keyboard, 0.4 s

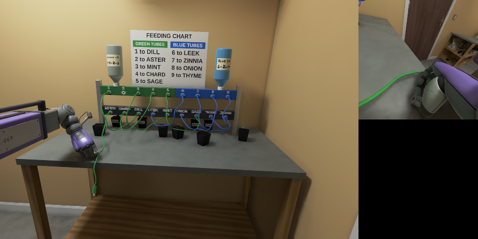R -359 405 763, 29 93 23, 62 0 -78, 0, tips 18 37 104, 19 59 104, 6 37 87, -9 31 79, -18 32 70. Base. Camera 402, 1 28 96, 100 -3 0

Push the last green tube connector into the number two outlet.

> d80 s4 e6
